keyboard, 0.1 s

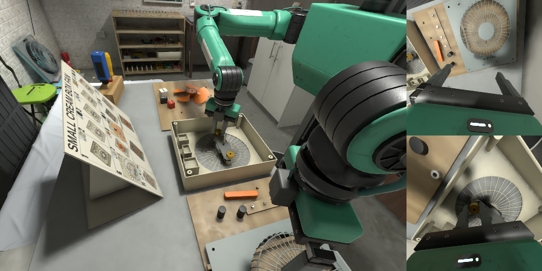R 94 448 533, 0 100 0, 92 0 -39, 24. L 148 287 123, 1 100 -1, -14 -1 -99, 110. Base. Camera 1302, 5 66 75, 100 -8 0

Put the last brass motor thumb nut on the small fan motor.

R> e12 x6
